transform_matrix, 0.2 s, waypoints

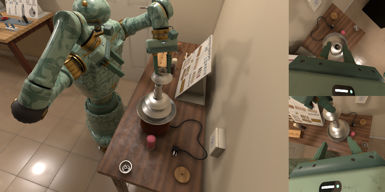R 414 -220 416, 52 34 -78, 55 -83 1, 65. L 551 -131 389, 29 -36 -89, -79 -61 -1, 39. Base. Camera 721 -606 792, -31 59 -74, 88 47 0
right matrix: 0.652 0.552 0.519 0.414 0.437 -0.834 0.338 -0.220 0.620 0.006 -0.785 0.416; gripper: 0.065
left matrix: 0.541 -0.791 0.285 0.551 -0.707 -0.611 -0.355 -0.131 0.455 -0.010 -0.890 0.389; gripper: 0.039
base: 0.000 0.000 0.000

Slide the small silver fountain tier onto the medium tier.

right matrix: 0.652 0.552 0.519 0.415 0.437 -0.834 0.338 -0.220 0.619 0.006 -0.785 0.416
left matrix: 0.514 -0.815 0.267 0.543 -0.723 -0.579 -0.376 -0.139 0.461 0.000 -0.887 0.360; gripper: 0.029
